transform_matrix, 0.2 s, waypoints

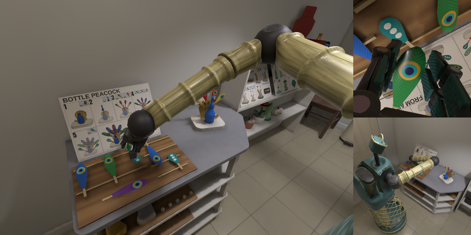R 742 74 896, 57 8 -82, 51 75 43, 43. Base. Camera 204 158 1376, 74 -40 -54, -45 -89 4
matrix: -0.645 0.506 0.572 0.742 0.659 0.748 0.081 0.074 -0.387 0.430 -0.816 0.896; gripper: 0.043
base: 0.000 0.000 0.000

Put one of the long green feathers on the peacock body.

matrix: -0.442 0.567 0.695 0.763 0.819 0.571 0.055 0.027 -0.366 0.593 -0.717 0.909; gripper: 0.034
